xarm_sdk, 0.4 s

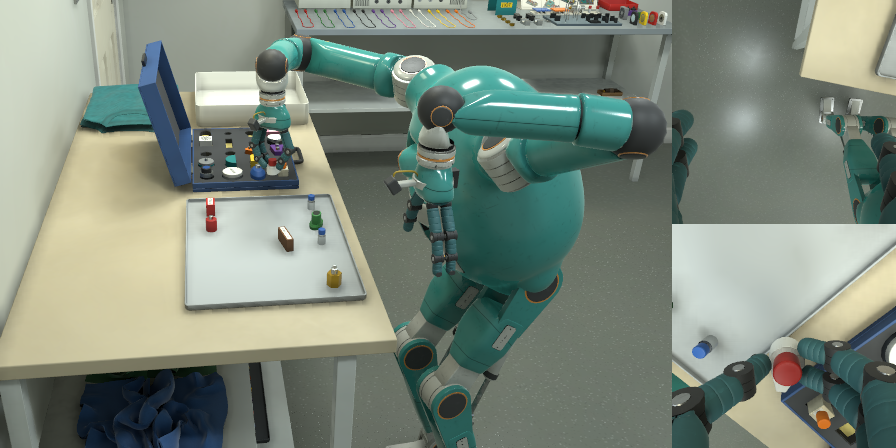R 435 -202 106, -1 0 -100, 68 -73 -1, 19, tips 0 -18 145, 12 18 147, -12 18 146. L 325 425 212, 1 0 -100, 0 -100 0, 126, tips 0 75 145, 12 -74 147, -12 -74 147. Base. Camera 825 1433 827, -28 -84 -46, -95 30 4
right.set_servo_cartesian([435.0, -201.9, 106.3, -179.4, 0.3, 43.1])
right.set_gripper_position(126)
right.move_thumb(0.0, -18.0, 145.2)
right.move_index(11.5, 18.1, 146.6)
right.move_middle(-11.5, 17.5, 146.5)
left.set_servo_cartesian([325.2, 424.9, 211.6, 180.0, -0.5, 0.1])
left.set_gripper_position(850)
left.move_thumb(0.0, 75.1, 145.4)
left.move_index(11.5, -74.1, 146.5)
left.move_middle(-11.5, -74.1, 146.5)
base.move(0.0, 0.0, 0.0)

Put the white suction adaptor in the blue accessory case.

right.set_servo_cartesian([426.0, -319.8, 106.7, -180.2, 1.4, 2.8])
right.set_gripper_position(28)
right.move_thumb(0.0, -10.0, 142.5)
right.move_index(11.5, 11.8, 144.8)
right.move_middle(-11.5, 11.6, 144.5)
left.set_servo_cartesian([325.4, 425.0, 211.4, 180.0, -0.4, 0.1])
